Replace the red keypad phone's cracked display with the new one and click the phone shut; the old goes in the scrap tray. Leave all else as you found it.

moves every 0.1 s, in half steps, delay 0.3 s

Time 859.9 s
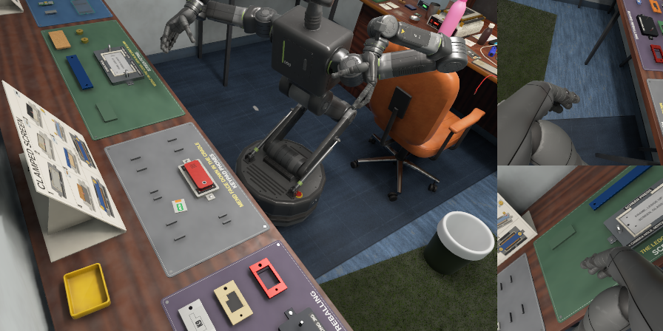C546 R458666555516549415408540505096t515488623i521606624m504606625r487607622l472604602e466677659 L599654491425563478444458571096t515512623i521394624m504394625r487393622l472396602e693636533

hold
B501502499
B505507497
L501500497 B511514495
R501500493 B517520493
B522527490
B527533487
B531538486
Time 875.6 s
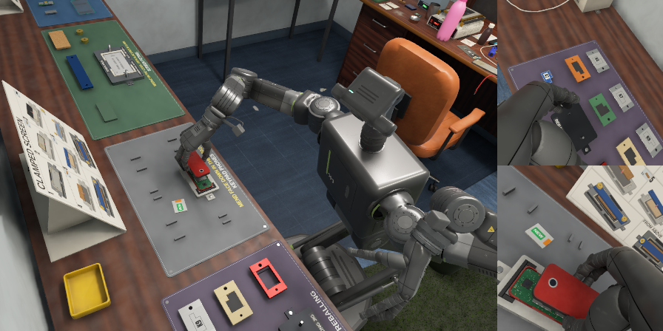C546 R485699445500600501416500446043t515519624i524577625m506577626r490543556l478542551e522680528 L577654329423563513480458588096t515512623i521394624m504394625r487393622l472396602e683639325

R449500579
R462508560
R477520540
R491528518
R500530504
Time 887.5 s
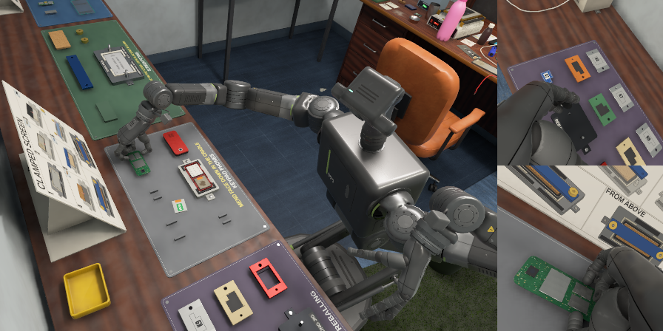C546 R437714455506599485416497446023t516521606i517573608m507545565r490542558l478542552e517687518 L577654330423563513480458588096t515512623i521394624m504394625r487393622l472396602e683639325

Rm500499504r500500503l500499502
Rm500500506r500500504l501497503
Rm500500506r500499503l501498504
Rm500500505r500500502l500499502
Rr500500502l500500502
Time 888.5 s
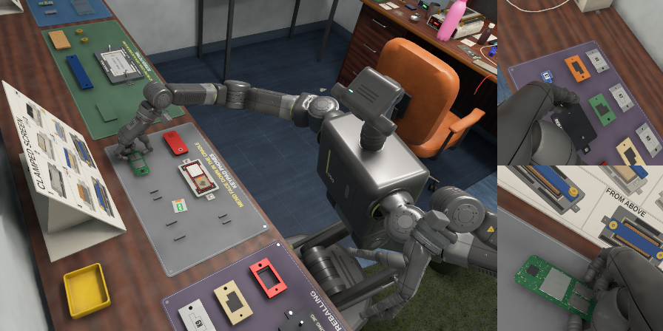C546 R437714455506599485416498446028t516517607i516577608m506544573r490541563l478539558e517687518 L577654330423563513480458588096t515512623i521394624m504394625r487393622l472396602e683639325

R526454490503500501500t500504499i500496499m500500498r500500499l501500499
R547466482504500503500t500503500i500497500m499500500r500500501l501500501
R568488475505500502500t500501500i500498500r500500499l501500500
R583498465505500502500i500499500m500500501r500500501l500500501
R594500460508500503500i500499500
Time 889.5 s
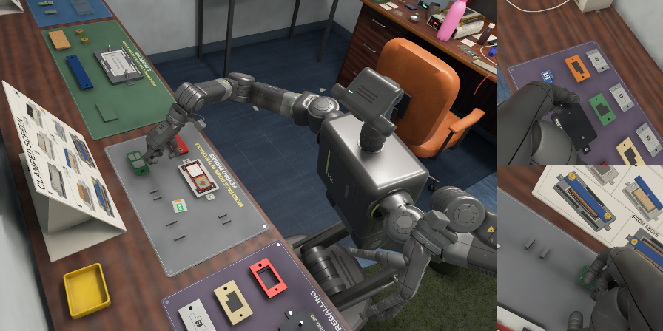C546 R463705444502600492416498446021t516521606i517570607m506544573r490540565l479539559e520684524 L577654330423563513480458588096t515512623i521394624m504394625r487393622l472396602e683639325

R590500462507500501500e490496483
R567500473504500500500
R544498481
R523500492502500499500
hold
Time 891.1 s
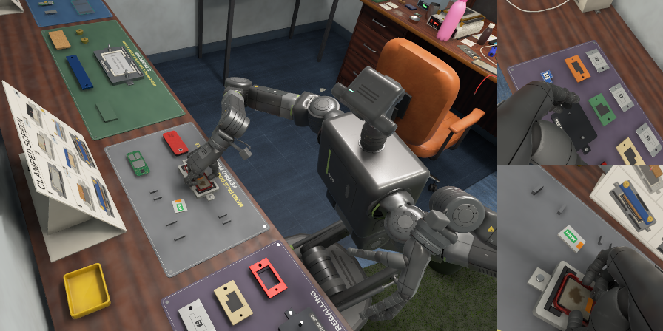C546 R492712432500600500415500447021t517522606i517572607m506544574r490540566l479539560e518686520 L577654330423563513480458588096t515512623i521394624m504394625r487393622l472396602e683639325

Rt500505500i500495500
hold
Rt500499500i500500501
Rt500501499i501498499m500500499r500500499l500500499
Rt500502499i501497498m500500497r500500497l501500497
Rt500503499
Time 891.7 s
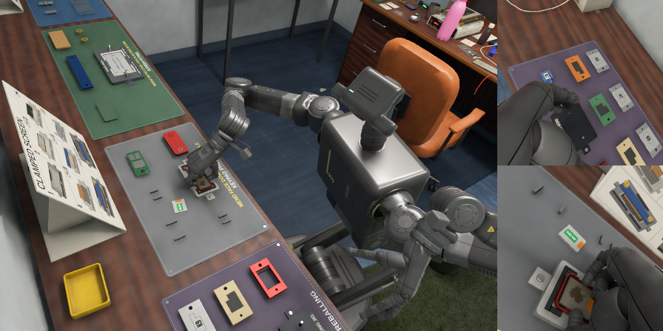C546 R492712432500600500415500447018t517524607i517570608m506544574r490540566l479539560e518687520 L577654330423563513480458588096t515512623i521394624m504394625r487393622l472396602e683639325

Ri500497499m500500497r500500497l501500497
Rm500500497r500500497l500500497
Rm500500497
Rm500500497r500501498l500501498
hold
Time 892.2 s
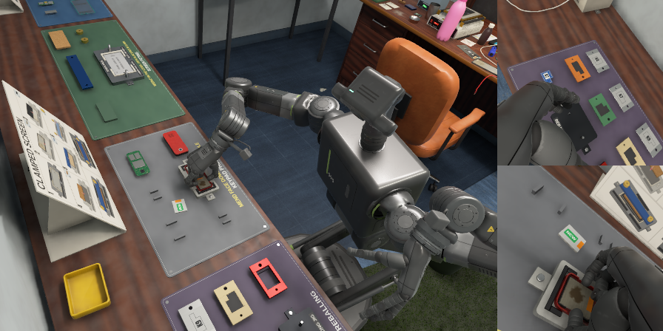C546 R492712432500600500415500447018t517523606i517570607m506544571r490540563l479539557e518687520 L577654330423563513480458588096t515512623i521394624m504394625r487393622l472396602e683639325

hold
R504494498m500500499r500501499l500501499
R504486498
R504476498
R502468499
R504466498
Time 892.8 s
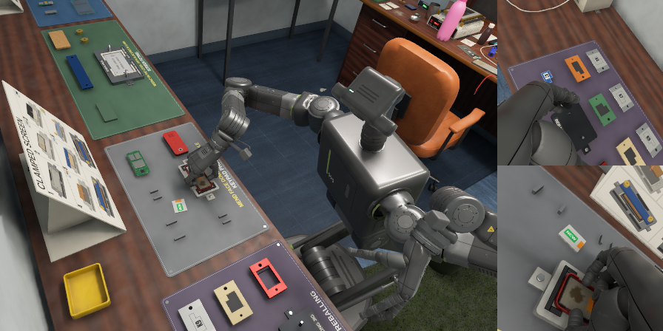C546 R492711432500600500415500447018t517524606i517570608m506544567r490541560l479540554e518686520 L577654330423563513480458588096t515512623i521394624m504394625r487393622l472396602e683639325

R503470496
R503484496
hold
hold
R500488496501500502500
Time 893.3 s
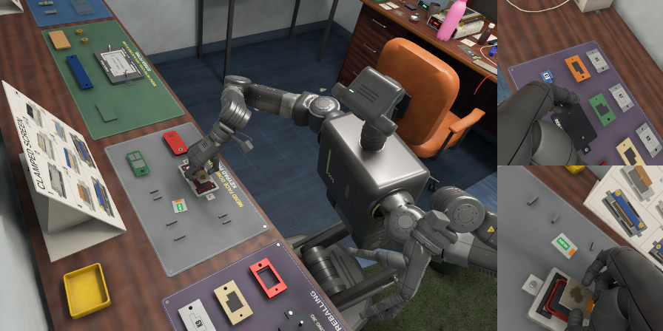C546 R492704432500600500415500447018t517524606i517570608m506544567r490542559l478541553e516683518 L577654330423563513480458588096t515512623i521394624m504394625r487393622l472396602e683639325

R496478486500500504500
R487476467500500509500
R475480447500500513500
R464480428498500519500
R457478418497500521500e476494439
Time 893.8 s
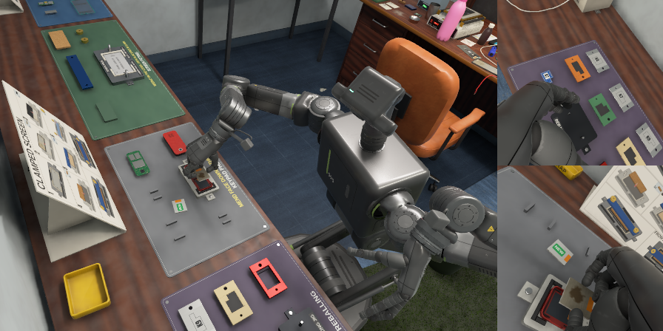C546 R491700431498600500415498447018t517524606i517570608m506544567r490542559l478541553e515682517 L577654330423563513480458588096t515512623i521394624m504394625r487393622l472396602e683639325

R456476415498498523500
R455478413498498523500
R454480411496500524500
R452482412497500526500
R454486411497500526500
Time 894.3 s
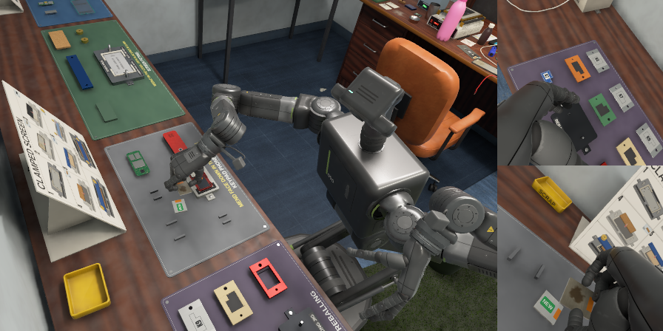C546 R479695410480598498418482446018t517524606i517570608m506544567r490542559l478541553e508680499 L577654329423563513480458588096t515512623i521394624m504394625r487393622l472396602e683639325

R454490411497500526500e498498435
R451494410497500526500e501498436
R452496412496498524500
R451502410496498524500
R451502410497500526500
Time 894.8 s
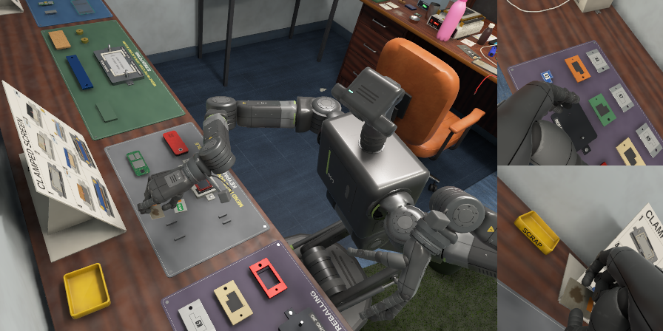C546 R464690386459591496424463447018t517524606i517570608m506544567r490542559l478541553e505678478 L577654329423563513480458588096t515512623i521394624m504394625r487393622l472396602e683639326

R451506410497500526500
R452508412497498526500e523502421
R454510416496498524500e529500420
R458508420495500522500e537490414
R469508439497500517500e535490428
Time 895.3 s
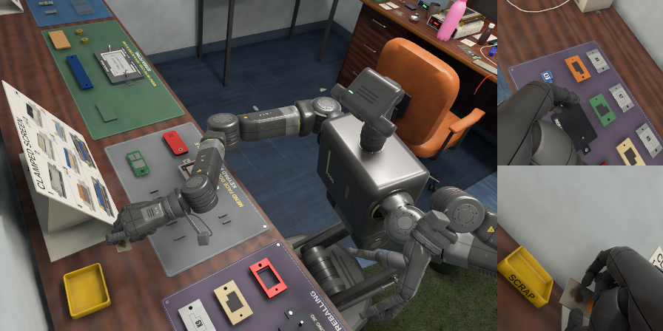C546 R449690362440580494434447447018t517524606i517570608m506544567r490542559l478541553e508678456 L577654329423563513480458588096t515512623i521394624m504394625r487393622l472396602e683639326

R480502463499498512500
R491502485498500505500
hold
hold
hold
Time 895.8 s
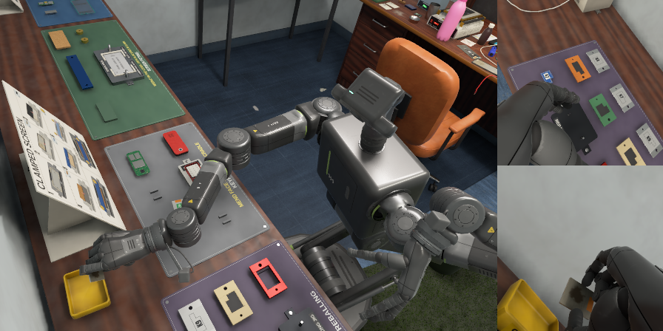C546 R439692345429570493443437448018t517524606i517570608m506544567r490542559l478541553e517675437 L577654329423563513480458588096t515512623i521394624m504394625r487393622l472396602e683639326

hold
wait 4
R494516501
R484532503
R483542501
R489540501
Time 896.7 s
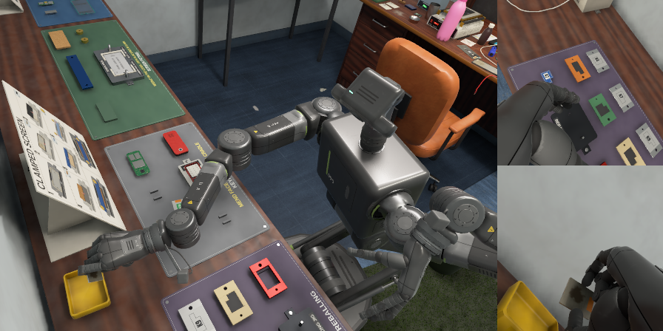C546 R439692345429570492443436449018t517524606i517570608m506544567r490542559l478541553e517676436 L577654330423563513480458588096t515512623i521394624m504394625r487393622l472396602e683639326

R496536502
R501528502
R504514500t500501500i500499500
Rt500499500i500501500
Rt500498500i500502500
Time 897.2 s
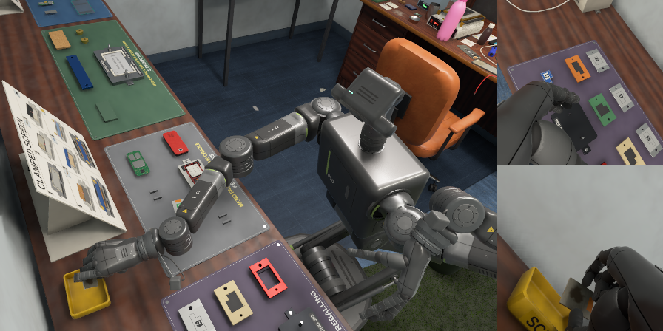C546 R435702346429570492443436449018t517524606i517570608m506544567r490542559l478541553e519680433 L577654329423563513480458588096t515512623i521394624m504394625r487393622l472396602e683639326

Rt500497500i500503500
Rt499496500i499504500m500500503r500500502l500499502
Rm500500505r500498503l501498503
Rm500500506r500498504
Rt500499500i500501500l501499503
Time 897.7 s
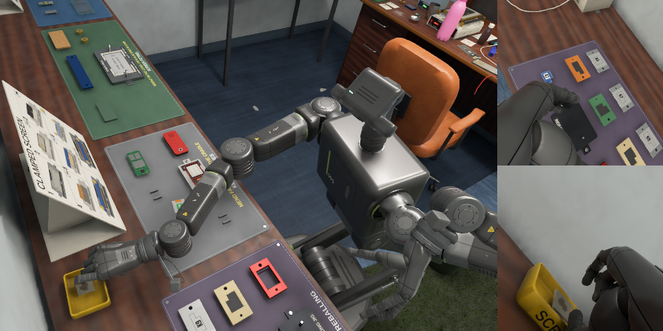C546 R435704346429570492443436449021t517522606i517572608m506544567r490542559l478541553e520681433 L577654330423563513480458588096t515512623i521394624m504394625r487393622l472396602e683639326

Rr500500502l500500502
Rm500500501r500500502l500500502
hold
Rm500500501r500500502l500500502
hold
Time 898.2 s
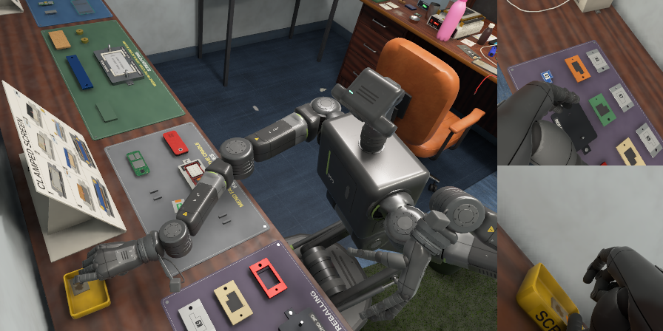C546 R435704346429570492443436449026t516518606i516575608m506544573r490540564l479539558e520681433 L577654330423563513480458588096t515512623i521394624m504394625r487393622l472396602e683639326

hold
hold
R506498504
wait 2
R503500501
hold
R504488500
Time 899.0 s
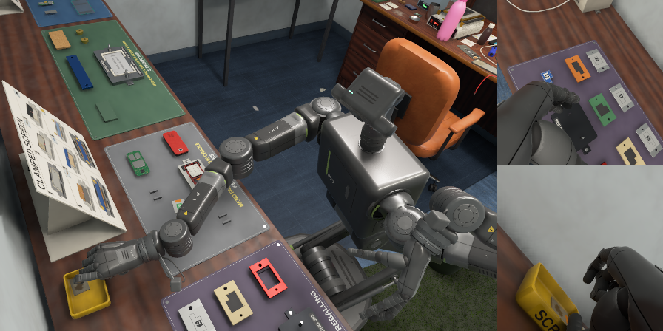C546 R435704346429570492443436449026t516518606i516575608m506544574r490540566l479539560e519681433 L577654330423563513480458588096t515512623i521394624m504394625r487393622l472396602e683639326

R505466502
R505450502
R505446502
R504460500
R504482500
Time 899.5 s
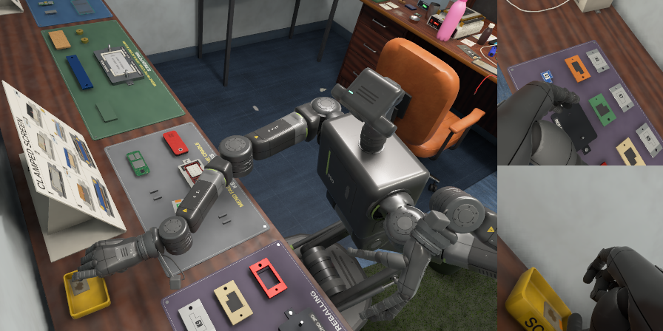C546 R435699346429570492443436449026t516518606i516575608m506544574r490540566l479539560e519680434 L577654329423563513480458588096t515512623i521394624m504394625r487393622l472396602e683639326

R504496500
hold
hold
R517498512501502497500e490496516
R532494525500502491500e477494540
R551490547500504480500e463490563
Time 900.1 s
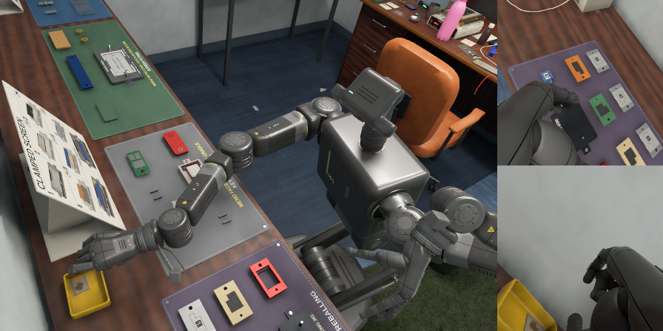C546 R435693346429570492443436449026t516518606i516575608m506544574r490540566l479539560e518676434 L577654329423563513480458588096t515512623i521394624m504394625r487393622l472396602e683639326

R570490564501506473500e459482579
R580490571502508471500e467480580
R583490574501508469500e475486574
R581492575501508469500e479492569
R576496577503508468500
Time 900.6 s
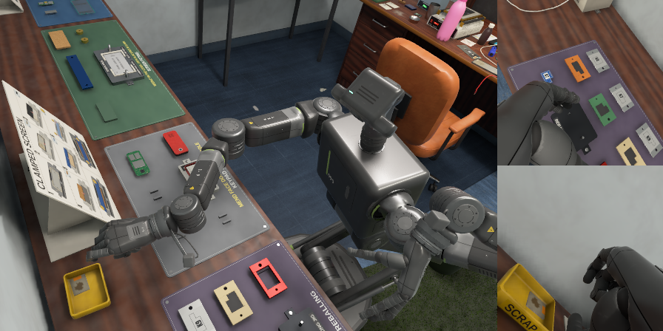C546 R445691355438578494434443451026t516518606i516575608m506544574r490540566l479539560e511673447 L577654330423563513480458588096t515512623i521394624m504394625r487393622l472396602e683639326

R568504585504508465500
R557512588501508464500
R546524593501508464500
R535532598502508466500e497522588
R526538598503508468500e502522594
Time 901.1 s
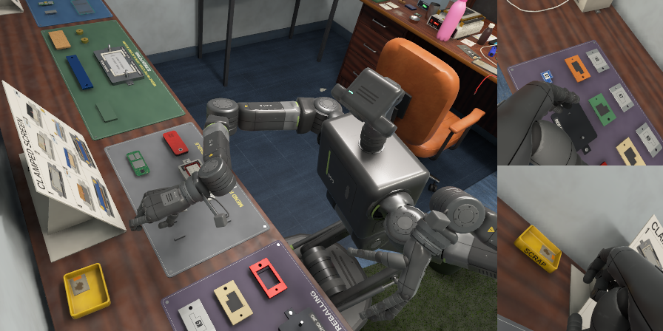C546 R466691377462592498417465456026t516518606i516575608m506544574r490540566l479539560e506671466 L577654330423563513480458588096t515512623i521394624m504394625r487393622l472396602e683639326

R522540594502508471500
R516538576502506475500
R512532554500504482500
R506532528501504488500
R504530509
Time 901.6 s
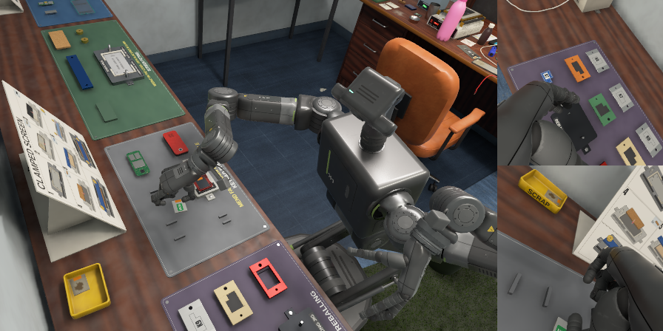C546 R476700404491600500408491462026t516518606i516575608m506544574r490540566l479539560e506676488 L577654330423563513480458588096t515512623i521394624m504394625r487393622l472396602e683639326

R503520501
hold
hold
hold
hold
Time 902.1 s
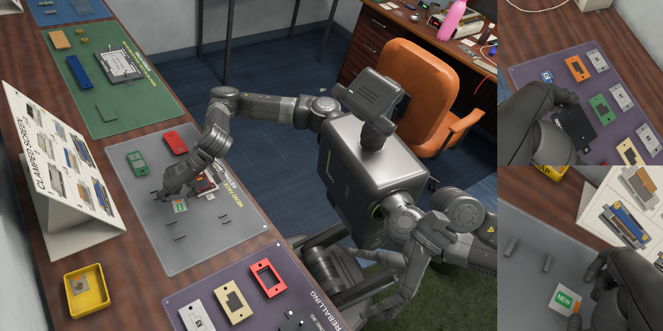C546 R478708412500600500406500465026t516518606i516575608m506544574r490540566l479539560e507681495 L577654329423563513480458588096t515512623i521394624m504394625r487393622l472396602e683639325

hold
R503500496
hold
R503500496
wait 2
R504512498
R504526498
R504532498
R503526496
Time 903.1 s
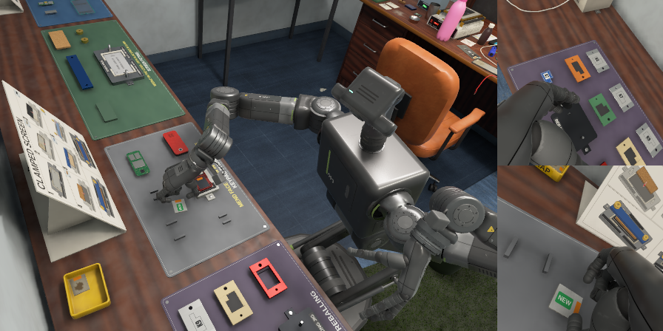C546 R478708411500600500406500465026t516518606i516575608m506544574r490540566l479539560e507681495 L577654330423563513480458588096t515512623i521394624m504394625r487393622l472396602e683639326

R504518498
R504510498
hold
hold
Rt500502500i500497500
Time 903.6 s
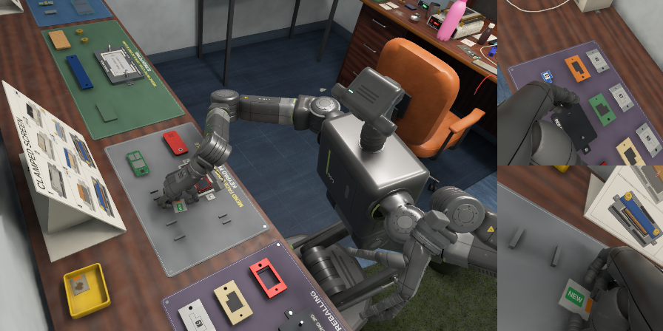C546 R478715411500600500406500465026t516518606i516575608m506544574r490540566l479539560e508684496 L577654330423563513480458588096t515512623i521394624m504394625r487393622l472396602e683639326

Rt500504500i500495500
Ri501495500
Rt501503500i501495500
Ri501495500
Ri500495500
Ri500499499
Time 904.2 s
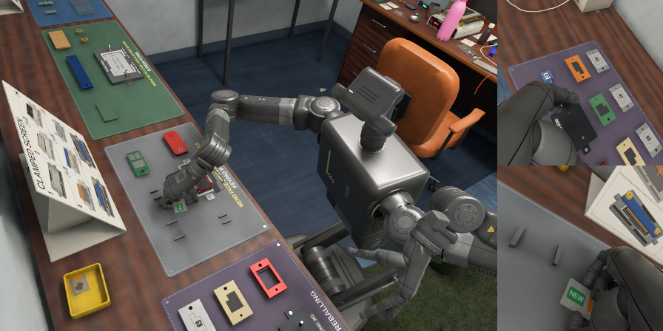C546 R478715411500600500406500465021t516521606i517571608m506544574r490540566l479539560e508685496 L577654330423563513480458588096t515512623i521394624m504394625r487393622l472396602e683639326

Rt500503499i501497498m500500497r500500498l500501498
Ri501497498r500500497l501500497
R502500499t500504499i501495499m500500497l501500497
Rm500500497r500500497l501500497
Rm500500497r500500497
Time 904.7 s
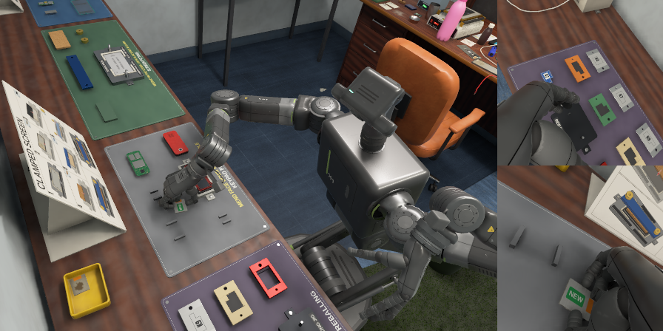C546 R478715411500600500406500465019t517522607i517569608m506544574r490540566l479539559e508685496 L577654330423563513480458588096t515512623i521394624m504394625r487393622l472396602e683639326

Rt499504498m500500497r500500497l500500498
Rm500500497r500500497l500500498
R502492499
R504480498m500500497r499501498l500501498
R504460500500498500500
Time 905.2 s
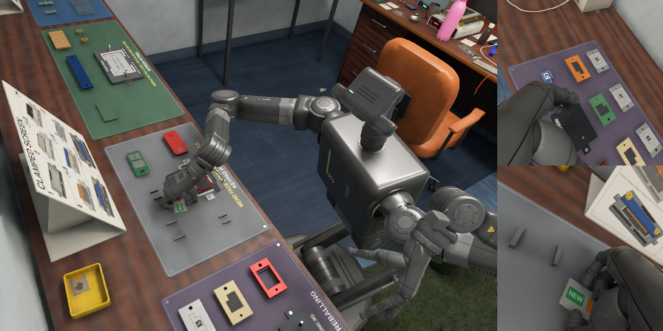C546 R478715411500600500406500465019t517523607i518569608m506544568r491540561l479539555e508685496 L577654330423563513480458588096t515512623i521394624m504394625r487393622l472396602e683639326

R510444507e499472512
R521450526500492500500r500502499l500501499
R535468546500486500500
R547486567500482500500
R555496576500480500500
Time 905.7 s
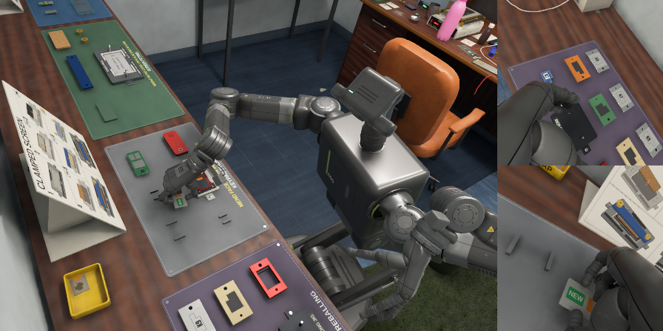C546 R478707412500600500407500464018t517523607i518569609m506544565r490540558l479540553e507680496 L577654330423563513480458588096t515512623i521394624m504394625r487393622l472396602e683639326

R550500565500482500500
R538504548502486499500
R523512525502490499500
R511520508
R504514500
